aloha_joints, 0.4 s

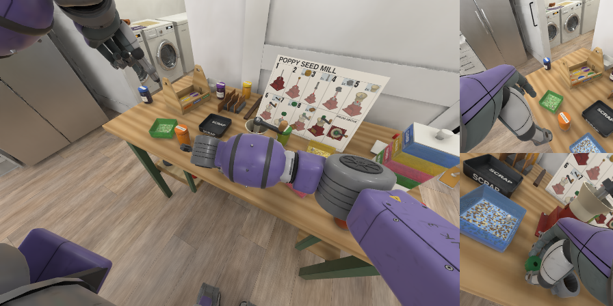R joints 87 -6 -95 84 31 -95 106, 454 143 30, 0 1 -100, 97 -25 0, 24, tips 15 25 124, 24 63 126, 6 64 125, -10 43 56. L joints 127 73 -75 129 69 -115 119, 428 329 358, 32 -13 -94, -36 -93 0, 44, tips 15 -6 124, 15 -87 125, 6 -44 74, -10 -40 66. Torso joints 476. Base. Head 18 49. Camera 137 25 502, 62 20 -76, 31 -95 0
[2.211, 1.267, -1.314, 2.249, 1.209, -2.002, 2.080, 0.46, 0.015, -0.006, 0.124, 0.015, -0.087, 0.125, 0.006, -0.044, 0.074, -0.010, -0.040, 0.066, 1.510, -0.097, -1.652, 1.465, 0.545, -1.666, 1.848, 0.25, 0.015, 0.025, 0.124, 0.024, 0.063, 0.126, 0.006, 0.064, 0.125, -0.010, 0.043, 0.056, 0.476, 0.000, 0.000, 0.000, 0.320, 0.861]

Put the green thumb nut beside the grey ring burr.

[2.210, 1.268, -1.314, 2.249, 1.209, -2.000, 2.079, 0.46, 0.015, -0.005, 0.125, 0.015, -0.087, 0.125, 0.006, -0.043, 0.075, -0.011, -0.040, 0.066, 1.470, -0.109, -1.650, 1.428, 0.501, -1.662, 1.836, 0.10, 0.018, 0.045, 0.118, 0.022, 0.052, 0.122, 0.006, 0.056, 0.122, -0.010, 0.042, 0.056, 0.476, 0.000, 0.000, 0.000, 0.320, 0.861]
